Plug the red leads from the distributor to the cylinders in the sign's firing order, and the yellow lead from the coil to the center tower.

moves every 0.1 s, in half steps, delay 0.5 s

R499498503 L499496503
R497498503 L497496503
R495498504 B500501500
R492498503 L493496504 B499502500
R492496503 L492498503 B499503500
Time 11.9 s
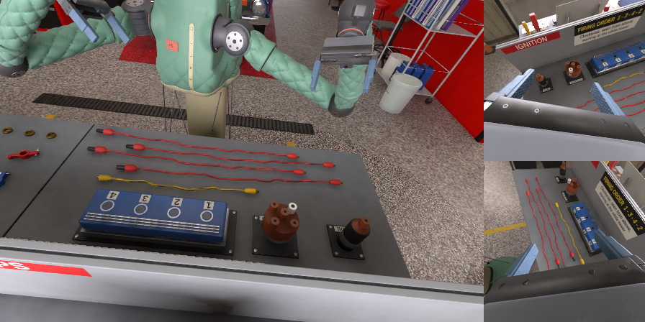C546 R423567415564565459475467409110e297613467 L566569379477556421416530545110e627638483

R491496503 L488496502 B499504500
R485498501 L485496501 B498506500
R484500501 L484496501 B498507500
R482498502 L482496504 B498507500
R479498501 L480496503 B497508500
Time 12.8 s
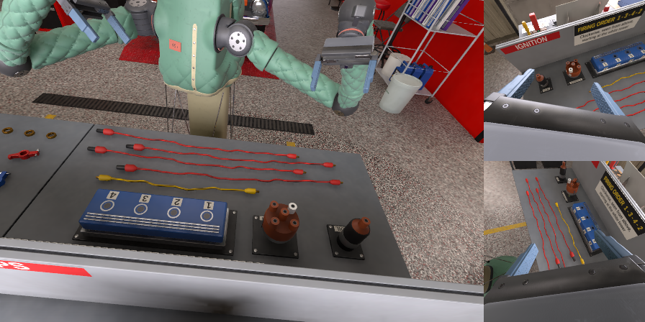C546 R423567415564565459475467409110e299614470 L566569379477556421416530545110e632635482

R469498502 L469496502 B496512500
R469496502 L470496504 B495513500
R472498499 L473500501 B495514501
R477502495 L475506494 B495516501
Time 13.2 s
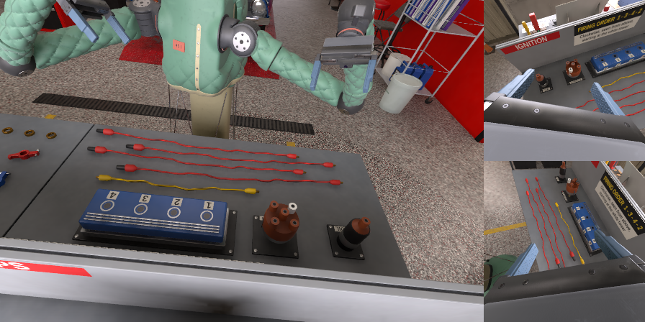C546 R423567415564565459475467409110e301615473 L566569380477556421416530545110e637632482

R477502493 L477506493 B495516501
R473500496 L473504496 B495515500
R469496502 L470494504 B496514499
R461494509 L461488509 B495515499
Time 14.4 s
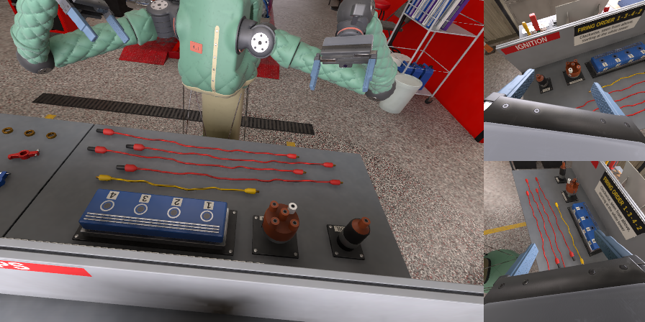C546 R423568414564565459475467409110e311618486 L566569379478556420416530545110e662611483

R468498500 L469498502 B495515500
R468498500 L471496501 B495514500
R467498503 L467496503 B495514500
R472496503 L470496504 B496514500
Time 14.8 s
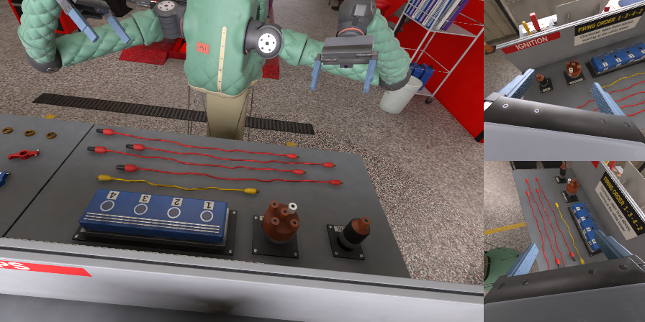C546 R423567415564564459475467409110e315619491 L566569380477556420416530545110e671597485

R473498501 L473496503 B496513500
R475498500 L475498500 B496512500
R475498502 L475496502 B497511500
R475498502 L476496504 B497511500
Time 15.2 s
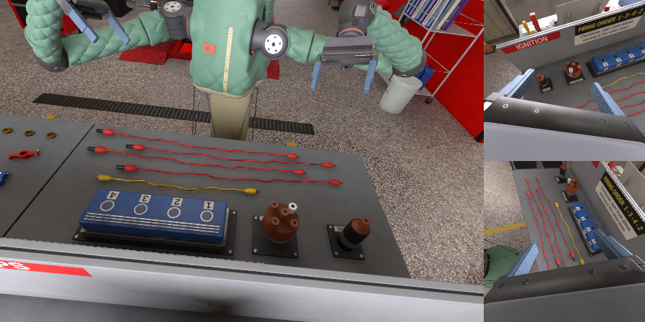C546 R423567415564564459475467409110e320620496 L566569380477556420416530545110e678582487

R477498501 L478498503 B497510500
R482496502 L482496504 B497509500
R482496504 L484496503 B497508500
R484498503 L484496503 B497507500
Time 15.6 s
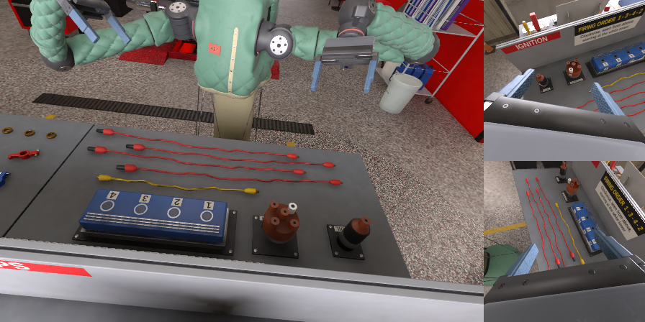C546 R423568414564565459475467409110e324620499 L566569379477556420416530545110e682570488

R486498503 L487494505 B498505500
R488498502 L489496504 B499504500
R490498501 L490498501 B499504500
R494498502 B499503500
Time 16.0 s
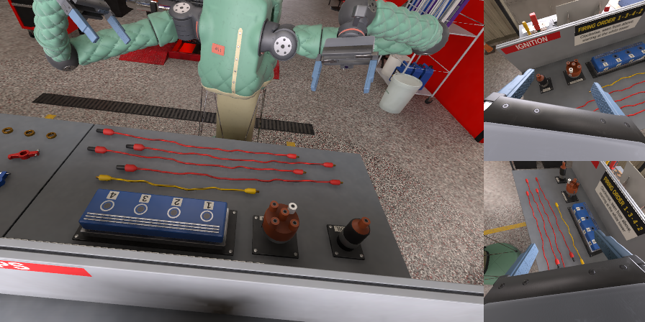C546 R423567414564565459475467409110e327621501 L567569379477556421416530545110e684563488

R497498503 L499496503
B500501500
hold
hold
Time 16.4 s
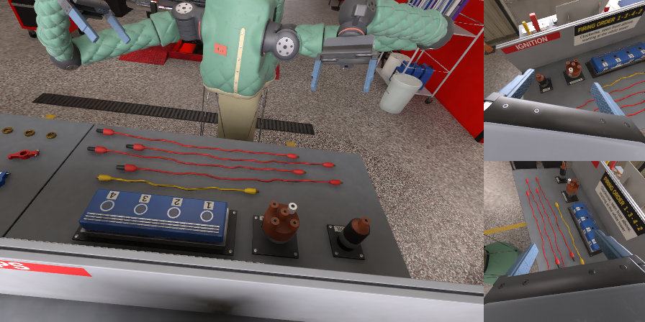C546 R423567414564564459475467409110e328621502 L566569379477556421416530545110e685558488

hold
hold
hold
hold
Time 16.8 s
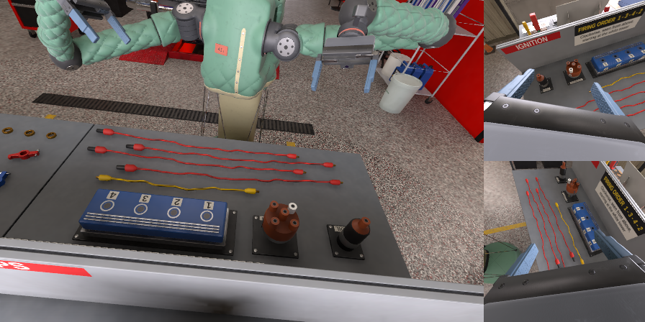C546 R423568414564565459475467409110e329621503 L566569379477556421416530545110e685558488

Re501500502 Le496482493
hold
R497500503e500498506 Le497480492
Re500498506
Re500494506 L499496503e497478492
Re502496506 Le497480492
Re500494506 Le497476492
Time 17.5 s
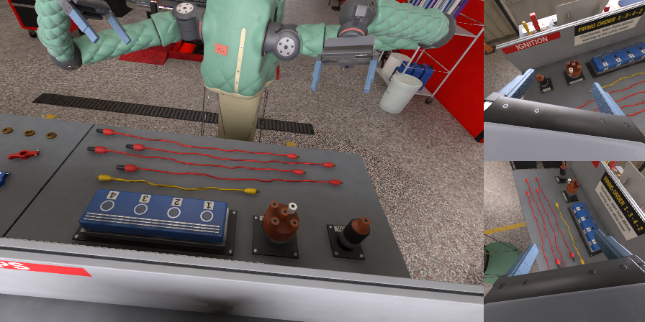C546 R423567414564565459475467409110e328620503 L566569379477556421416530545110e686557488

R499498504e501492508 Le497476492
Re501492510 Le499476492
Re501490510 L499498504e499474492
Re500488513 Le497472492
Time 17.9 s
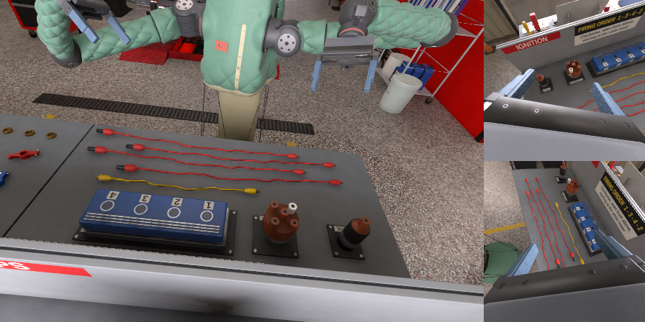C546 R423568414564565459475467409110e328619505 L566569379477556421416530545110e686556487

Re500488513 Le497472492
Re500486513 Le497470492
Re502486512 Le497468492
Re503486514 Le497468492
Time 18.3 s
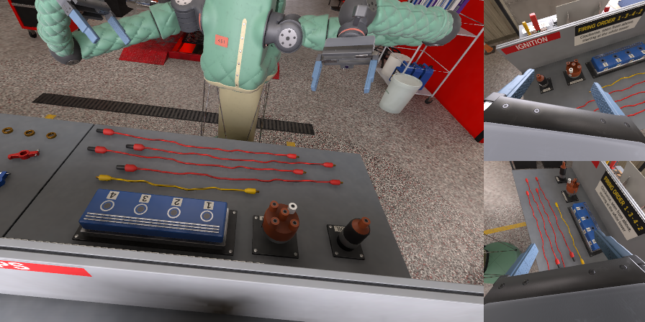C546 R423568414564565459475467409110e327616509 L566569379477556421416530545110e687554486

Re501484515 Le499466492
Re501484515 Le497464492
Re503484514 Le497462492
Re503482514 Le497462492
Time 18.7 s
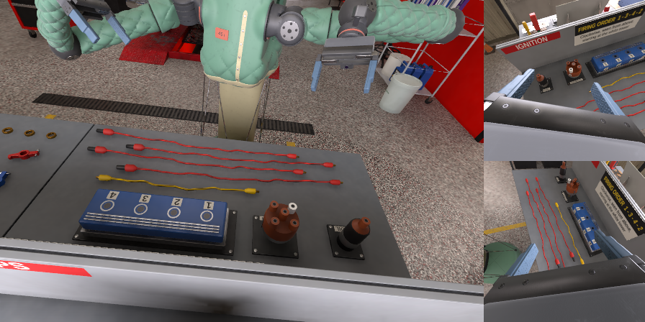C546 R423568414564565459475467409110e327612512 L566569379477556421416530545110e688552486

Re501480515 Le497460492
Re503482514 Le498458494
Re503482514 Le498454494
Re503480514 Le497454492
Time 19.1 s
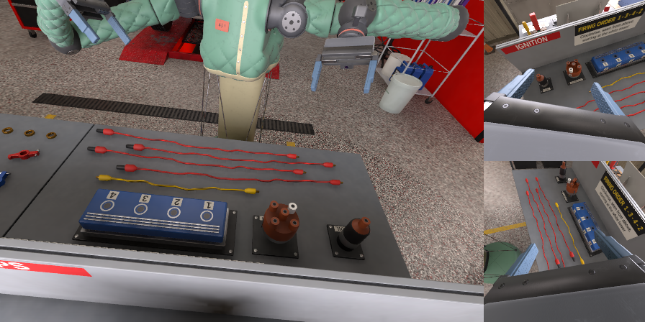C546 R423568414564565459475467409110e327608517 L566569379477556421416530545110e689549485

Re503480514 Le497452492
Re503480514 Le496448493
Re505480513 Le496446493
Re505478513 Le496442493
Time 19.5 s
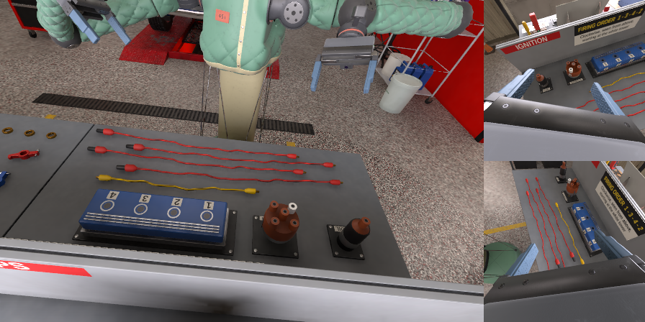C546 R423568414564564459475467409110e326603521 L566569379477556421416530545110e689546484

Re505478513 Le496438493
Re505478513 Le495436491
Re505476513 Le495432491
Re504476511 Le494428489
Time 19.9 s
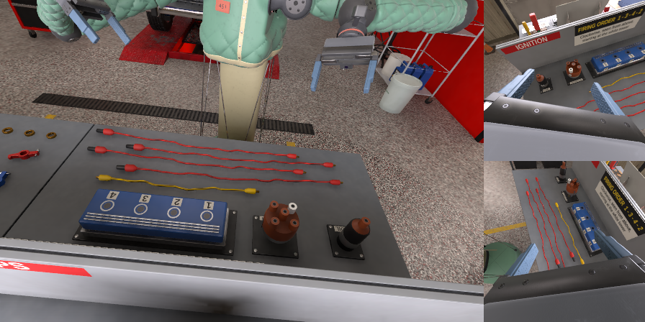C546 R423568414564565459475467409110e326598525 L566569379477556421416530545110e689541484

Re506478511 Le494426487
Re506478511 Le493424485
Re506476511 Le492422484
Re506476511 Le490420482
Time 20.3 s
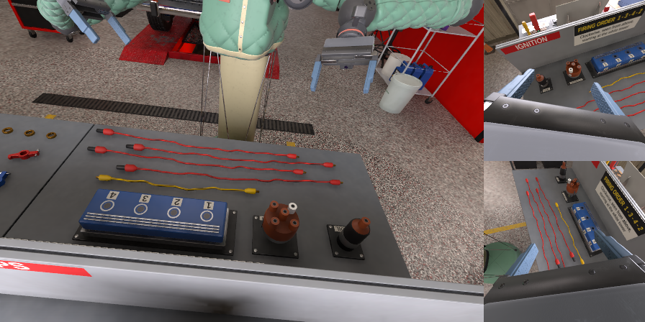C546 R423568414564564459475467409110e326592529 L566569379477556421416530545110e689534484

Re505476509 Le489418480
Re507478508 Le488420479
Re507478508 Le488422477
Re506478506 Le487424475
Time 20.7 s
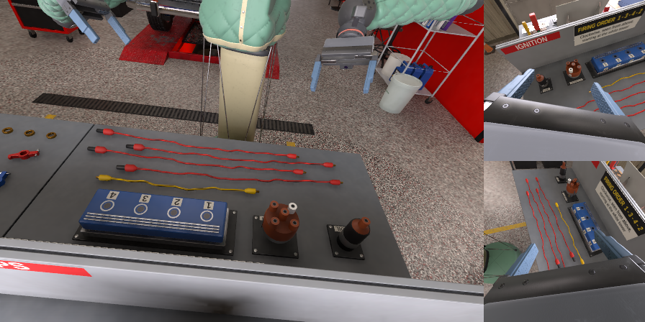C546 R423568414564564459475467409110e327586533 L566569379477556420416530545110e689524483

Re506482504 Le487432475
Re507484502 L501494504e487440475
R499496503e507486502 Le487446475
Re506488500 Le488450477
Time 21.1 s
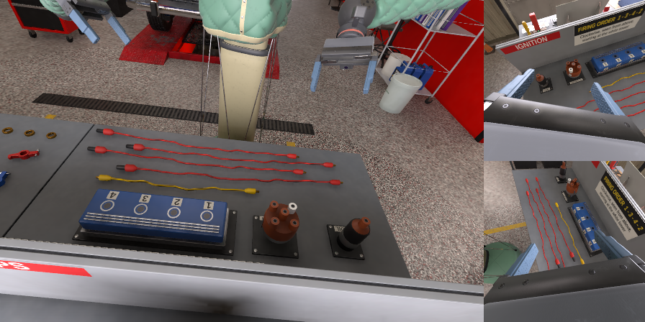C546 R423568414564565459475467409110e328580537 L566569379477556420416530545110e688512481

Re506490498 Le488454477
Re506492498 Le488458477
Le488460479
hold
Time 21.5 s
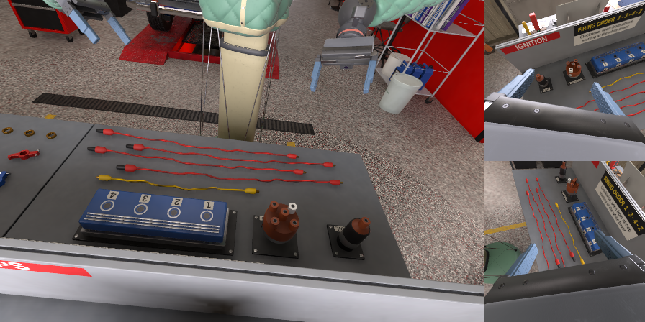C546 R423568414564565459475467409110e328576539 L566569379477556421416530545110e687503478

Re504498494 Le489470480
hold
hold
hold
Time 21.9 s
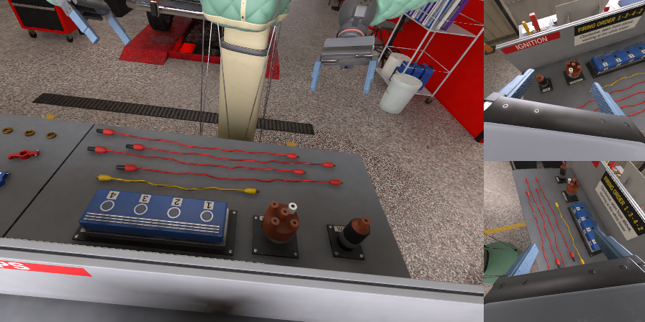C546 R423568414564565459475467409110e329573541 L566569379477556421416530545110e686498477

hold
hold
hold
hold
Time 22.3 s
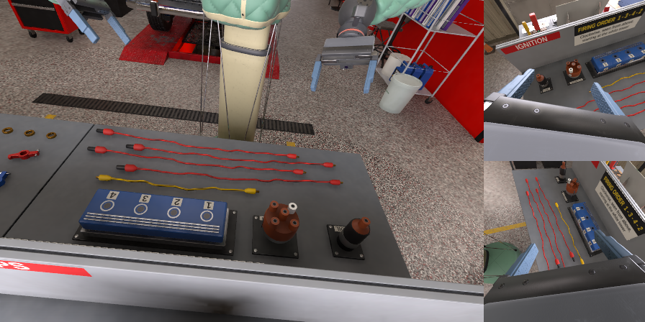C546 R423568414564565459475467409110e329572541 L566569379477556421416530545110e686496476

L502496506
L502500506503500501500e490476484
L503504508505500502500
L503506508505500502500
L505508509507500502500
L506510511508500504500
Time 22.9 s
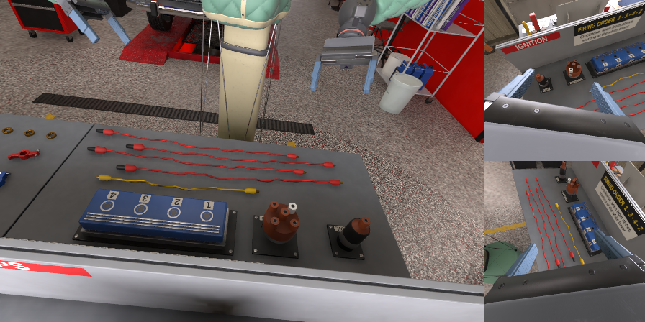C546 R423568414564565459475467409110e329572541 L566570379477556421416529545110e686497476

L504512511508500506500e495484491
L505514513511500507500e495480491
L505516513513502508500
L503518516513502508500
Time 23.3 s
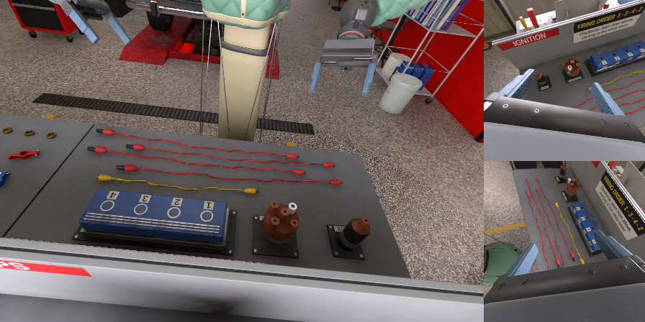C546 R423568414564565459475467409110e329572541 L567572380476559423415526547110e686497477

L504518518514500510500
L504520518515500512500e496484495
L502520518515500514500e499482496
L499516522515500514500e499488498
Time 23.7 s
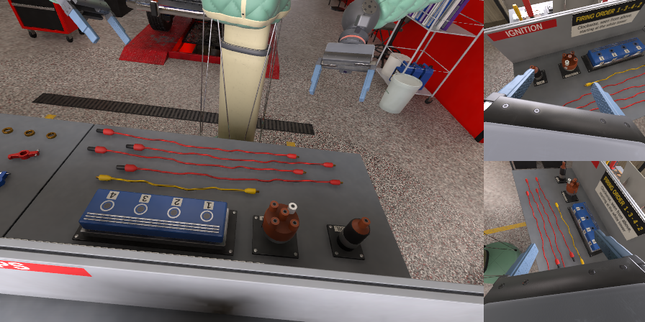C546 R423568414564565459475467409110e329572541 L567576382472564428415517549110e687499479

L497518522516500516500e503498501
L496516520517502518500e501504502
L496516520518500521500e501508504
L494512521517500524500e503512508
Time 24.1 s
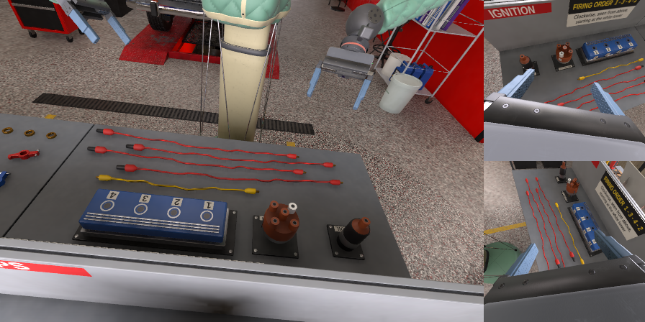C546 R423568414564565459475467409110e329572541 L567581385466569436414504550110e688500481

L491510522517498524500e505520509
L488508521515498525500e503528509
L485508518516498528500e504540511
L483500512514496529500e506546511
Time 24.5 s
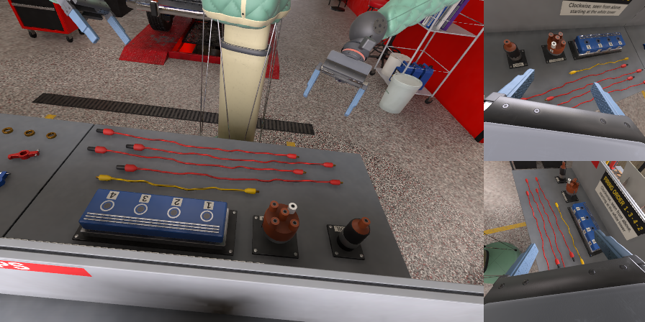C546 R423568414564565459475467409110e329572541 L565586388456571445414486550110e689502483

L482500510513494532500e506554511
L483498506511494532500e505556513
L484496501511492532500e505562513
Re503510490 L482494498512490534500e501562510
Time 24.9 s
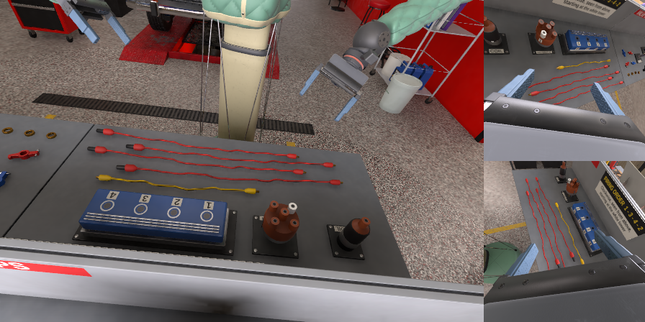C546 R423568414564565459475467409110e329572541 L562589391441566454420460545110e689504484

L483490493512488534500
R498496505 L480486484512484540500
L482492477510480541500e496572499
L488494472510480535500e492562494
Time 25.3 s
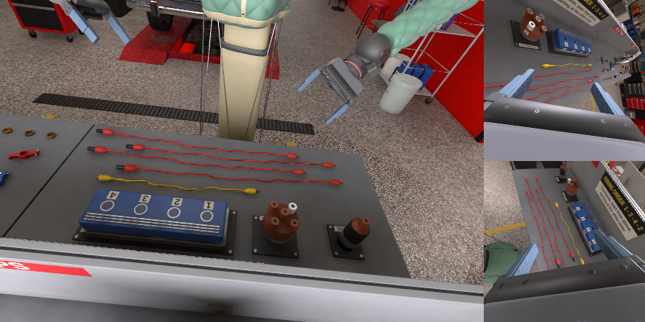C546 R423568414564565459475467409110e329572541 L558590390430557456428441537110e690510485

L492492471509480533500e490552491
L497498467508478531500e490552489
L500500462508476529500e489548485
L503506459510472528500
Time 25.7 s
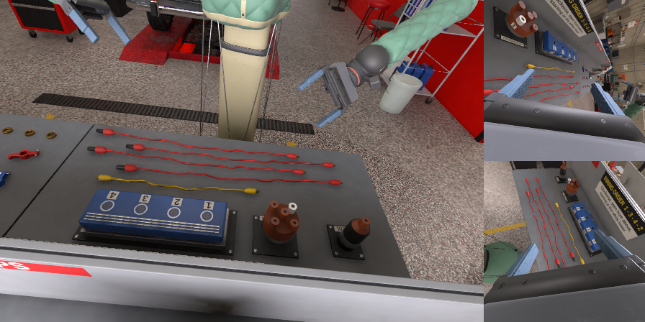C546 R423567414564565459475467409110e329572541 L555589387423541451443421524110e690518486

L509510457511472526500
L514518455512470521500e484542478
L517524456511468520500e481534470
L517530456512468517500e481532469
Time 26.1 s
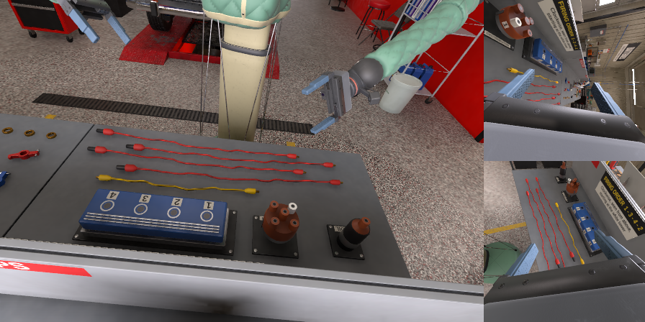C546 R423568414564565459475467409110e329572541 L554589377424525439463407509110e688526484

L518536460513468514500e480536471
L521542461517468511500e476534468
L520548466518468509500e475530464
L523552469518468504500e474526460
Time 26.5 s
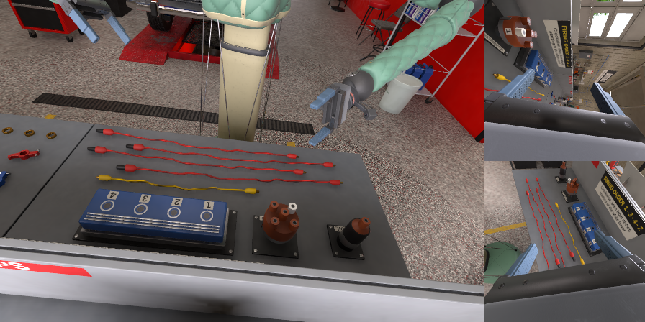C546 R423568414564565459475467409110e329572541 L557594367436519425479402493110e685534480

L523558473520468502500e474526460
L521560480521470499500e471522459
L522562484524470496500e471518457
L522562490525472492500e471514457
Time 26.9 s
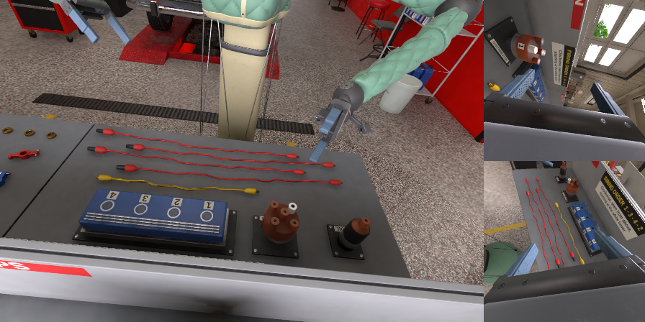C546 R423568414564565459475467409110e329571541 L561603359451523416489403479110e681539474

L522562497524472490500e471514457
L524558502524474490500e471508457
L523558507525476487500e471506457
L525552511526478485500e471502457
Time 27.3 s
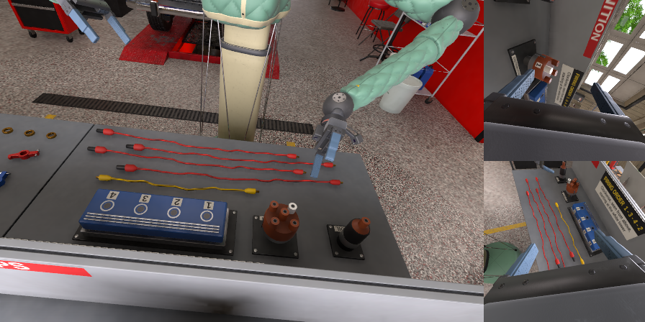C546 R423568414564565459475467409110e329572541 L566617353471537412496407462110e677542467

L527548516528478482500e470498455
L528540520526480483500e471496459
L529534522525482481500e474494462
L532528525525484481500e475492464
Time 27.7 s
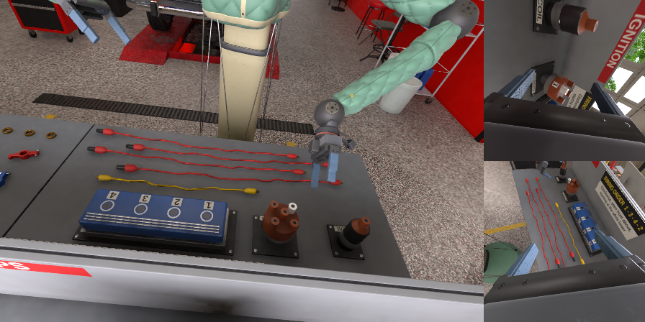C546 R423568414564565459475467409110e329571541 L572632353494557418498418443110e672543459

L531522528527486480500e475490464
L529514528525488479500e475486464
L529510530525488479500e476486466
L532506531525488481500e476486468
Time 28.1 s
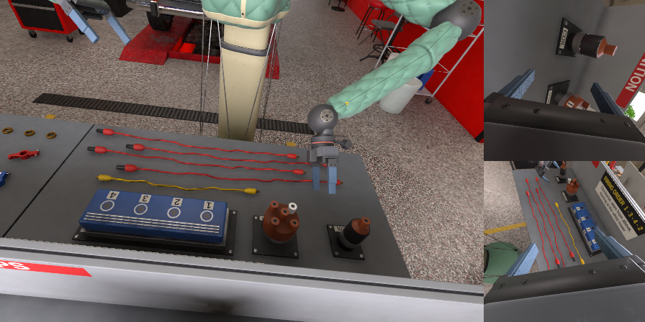C546 R423568414564565459475467409110e329571541 L578641357512569429497429430110e667541452

L532502531525488481500e477488470
L529498530523490482500e477486470
L527494531523492482500e478486472
L527492531523492482500e480482473
